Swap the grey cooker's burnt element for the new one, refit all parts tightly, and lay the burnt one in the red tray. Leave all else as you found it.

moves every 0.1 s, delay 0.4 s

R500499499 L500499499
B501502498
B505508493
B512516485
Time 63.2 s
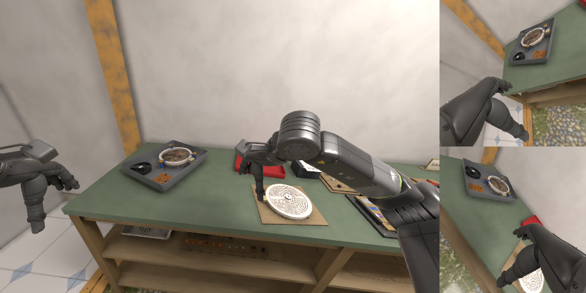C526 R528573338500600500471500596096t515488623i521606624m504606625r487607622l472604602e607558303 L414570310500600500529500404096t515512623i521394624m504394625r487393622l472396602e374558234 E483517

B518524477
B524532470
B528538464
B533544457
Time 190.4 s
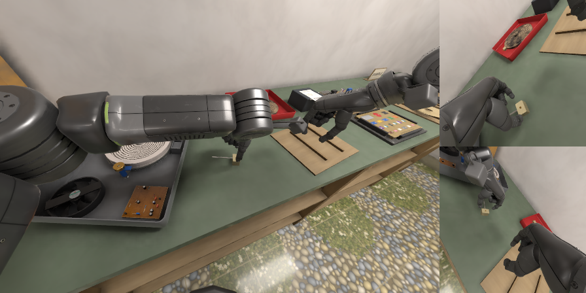C545 R571562329500600500425500566019t515523624i515570626m506544574r490540567l479539559e633548260 L521583330500600500499500400026t515482625i515425626m506457575r490460566l478461560e443534283 E488528

L499519500
L499517500
L499511499
hold
hold
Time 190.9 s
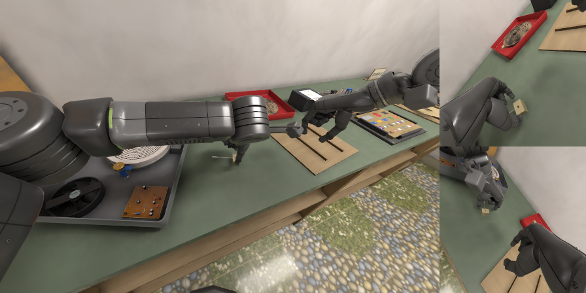C545 R571562330500600500425500566019t515523624i515570626m506544574r490540567l479539559e633548260 L520587330500600500499500400026t515482625i515425626m506457575r490460566l478461560e443536284 E488528

hold
Lt500493500i500506500
hold
Lt500494500i500506500
Lt500495500i500506500
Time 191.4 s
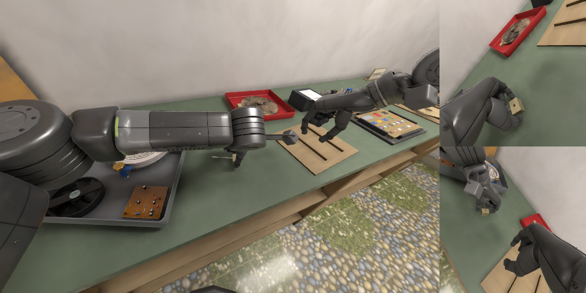C545 R571562329500600500425500566019t515523624i515570626m506544574r490540567l479539559e633548260 L520591330500600500499500400026t515482625i515425626m506457575r490460566l478461560e443538284 E488528

Lt500500499i500504500
Lt500494498i500507498m500500499r500500499l501500499
Lt501488497i501512496m500500497r500500497l501500497
Lt501482496i502515495
L500497498m500500497r500500497l501500497
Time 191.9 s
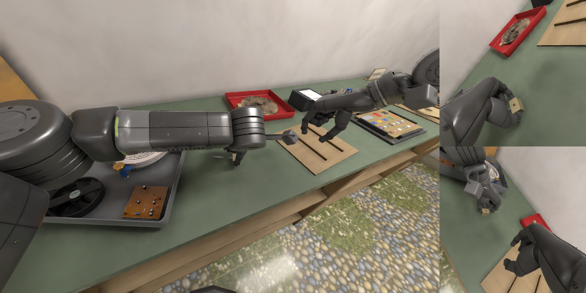C545 R571562329500600500425500566019t515523624i515570626m506544574r490540567l479539559e633548260 L520591330500600500499500400017t515476625i515431626m506457575r490460566l478461560e443538284 E488528

L500494498m500500497r500500497l501500497
L500482499i502515496m500500497r500500497e502489498
L499467499m500500497r500500497l500500498e502481496
L498452500m500500497r500500497l500500498e501475494
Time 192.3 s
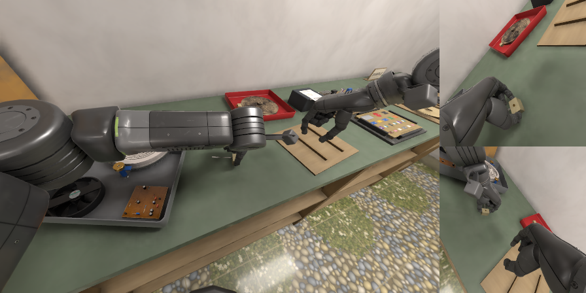C545 R571562329500600500425500566019t515523624i515570626m506544574r490540567l479539559e633548260 L520591330500600500499500400015t515475624i515433625m506457572r490460564l479461558e443538284 E488528

L496447499
L481456502m500500497r500499498l500499498
L457474505
L438491508e448502491
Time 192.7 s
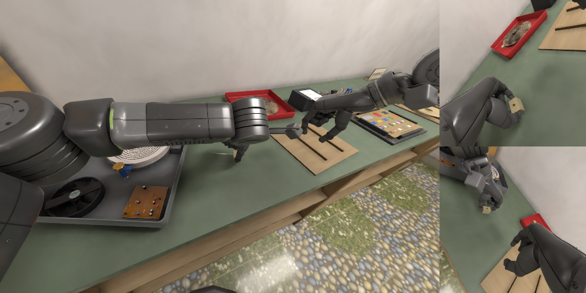C545 R571562329500600500425500566019t515523624i515570626m506544574r490540567l479539559e633548260 L520587330500600500499500400015t515474624i515433625m506457569r490460561l479461555e443534283 E488528

L430498509m500499498r500499499l500499499e443505487
L430499509e444507483
L431499508e449509481
L439502507m500499499r499499499l500499499e456510481
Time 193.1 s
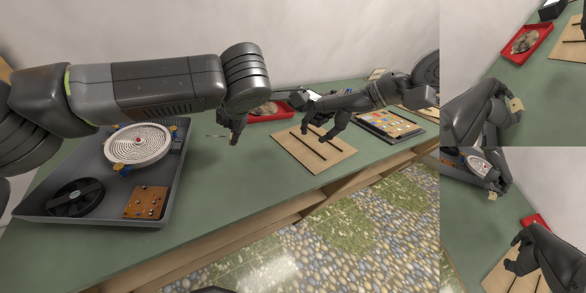C545 R571563330500600500425500566019t515523624i515570626m506544574r490540567l479539559e632548260 L512569331500600500499500400015t515474624i515433625m506456565r490460558l479460552e436527281 E488528

L453511505e467513485
L472520503e481513492
L487525501
L497522499
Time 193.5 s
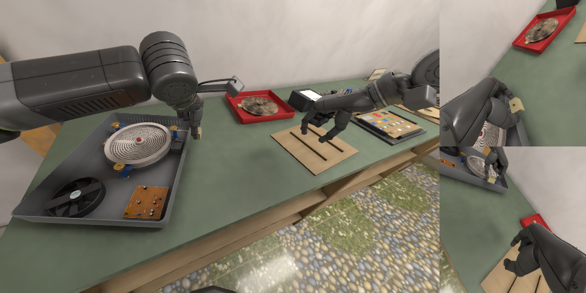C545 R571563330500600500425500566019t515523624i515570626m506544574r490540567l479539559e633548260 L485568335500600500499500400015t515474624i515433625m506455563r490459557l478459551e414530274 E488528

L499512499
hold
hold
hold
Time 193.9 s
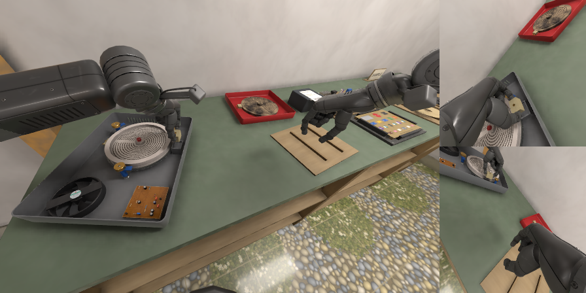C545 R571563330500600500425500566019t515523624i515570626m506544574r490540567l479539559e633548260 L472575337500600500499500400016t515474624i515433625m506455563r490458556l478458551e404535269 E488528

L500500498500501500500
L500501497
L500501497
hold
L499501499
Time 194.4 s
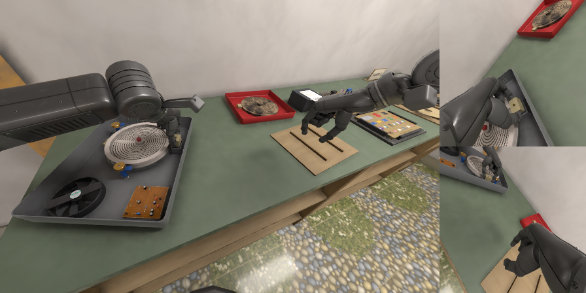C545 R571563330500600500425500566019t515523624i515570626m506544574r490540567l479539559e633548260 L471578337500600500499500400016t515474624i515433625m506455563r490458556l478458551e403537270 E488528

L499502499
L499503499
L500503499
L500503499
